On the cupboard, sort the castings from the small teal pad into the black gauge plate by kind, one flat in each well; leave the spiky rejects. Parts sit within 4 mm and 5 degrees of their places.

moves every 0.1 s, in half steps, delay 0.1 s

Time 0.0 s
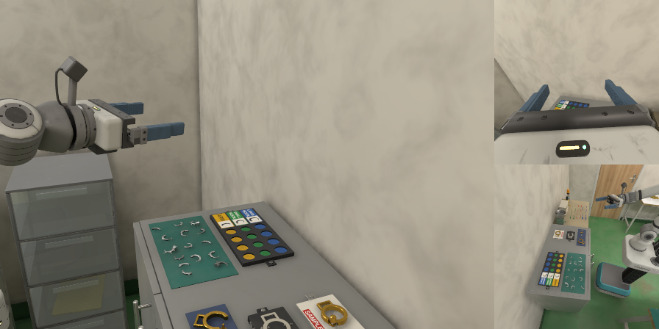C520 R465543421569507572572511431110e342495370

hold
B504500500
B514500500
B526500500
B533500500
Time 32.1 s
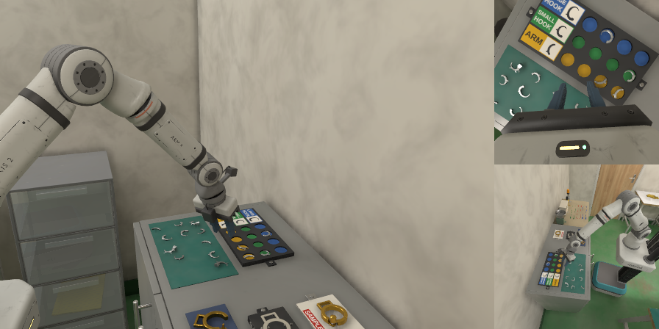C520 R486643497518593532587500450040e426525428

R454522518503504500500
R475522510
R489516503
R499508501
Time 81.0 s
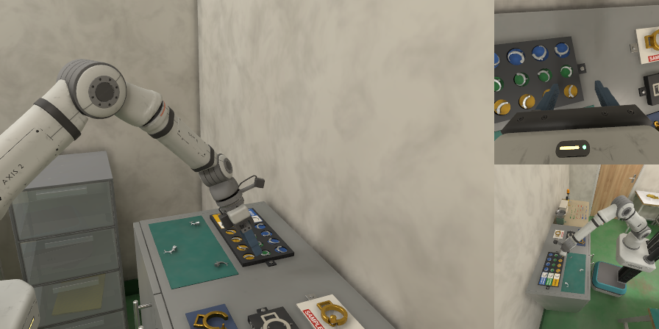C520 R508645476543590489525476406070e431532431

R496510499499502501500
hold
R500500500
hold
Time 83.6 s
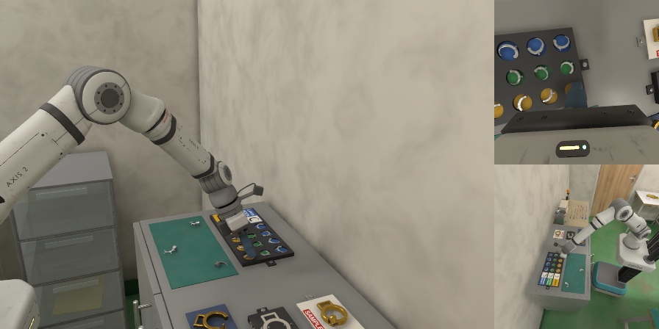C520 R507650477542590488524476406000e433535433

R500496500
hold
hold
hold
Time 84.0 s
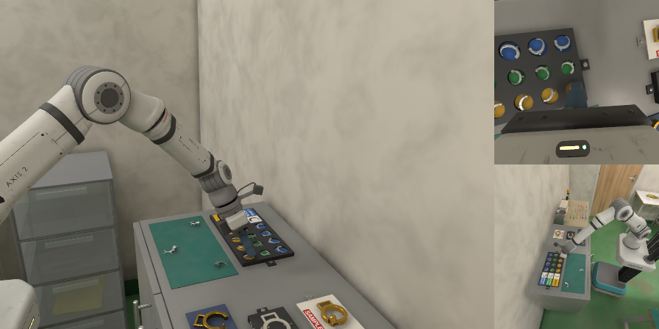C520 R507649477542590488524476406000e432535433

R500484500
R497468500500500500540
R493458502504498498540
R487460502507498498540
R485460502510498498540
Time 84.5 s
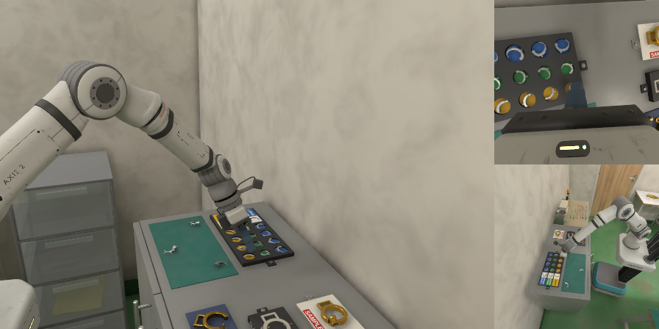C520 R506644477542590489525477406000e431532432

R480460504511498499540
R479460505514496499540
R479462505514496499540
R480470504516498501540
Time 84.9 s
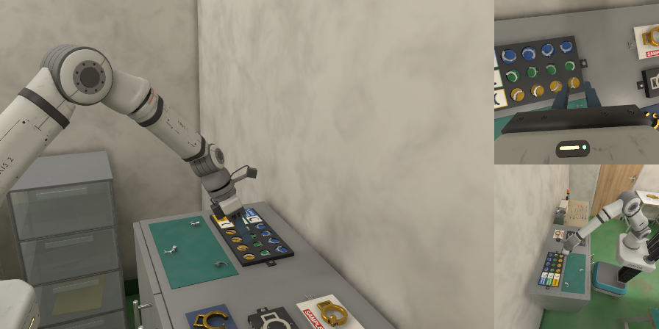C520 R503636478543590497526484405034e426525427

R479478505514498502540
R479490505513496504540
R482496505511496502540
R486500503510498504540
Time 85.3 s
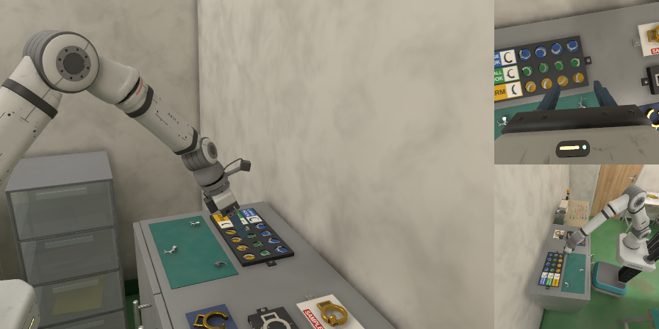C520 R499632479542590507529494404070e423519423

R489500503509498502500
R493500502
hold
hold
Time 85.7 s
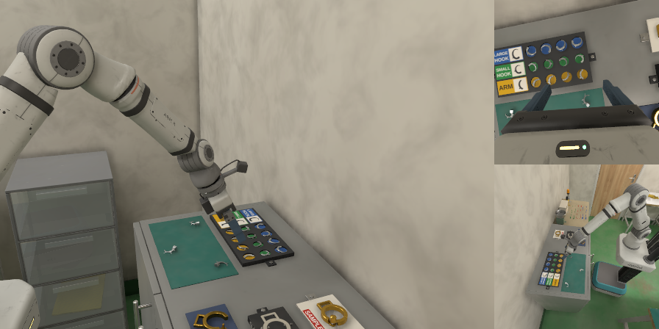C520 R496632480541590513530500405106e422518422

hold
hold
hold
hold
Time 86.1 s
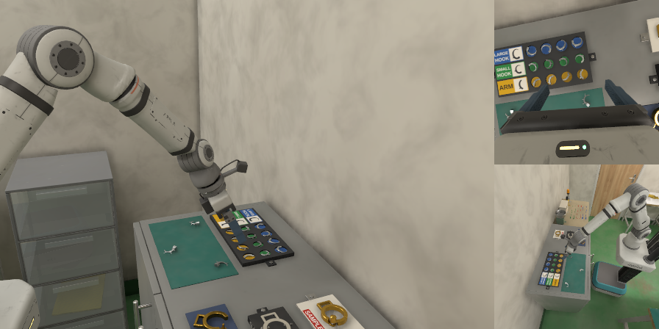C520 R496632480541590513530500405110e422518422

hold
hold
hold
hold
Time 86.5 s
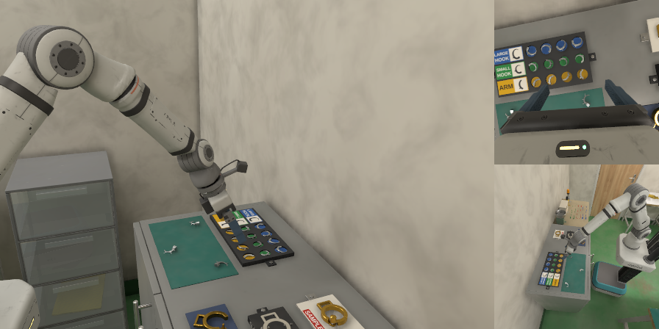C520 R496632480541590513530500405110e422518422

done
